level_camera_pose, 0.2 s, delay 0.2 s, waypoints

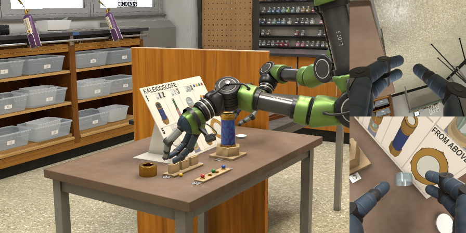R 242 431 2180, -74 67 -4, -30 -27 91, 52, tips 0 -35 145, 12 34 147, -12 34 146. L -19 398 1502, -54 84 9, -60 -31 -74, 14, tips 0 17 145, 12 -14 147, -12 -15 147. Base. Camera 540, 0 19 98, 100 2 0
R561608795426567496470473591052t500500500i500500500m500500500 L495600626446584509440469426014t500500500i500500500m500500500 B500500500

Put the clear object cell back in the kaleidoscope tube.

R561614795426567495470473591051t500499500 L495606626446584509440469426014t500499499
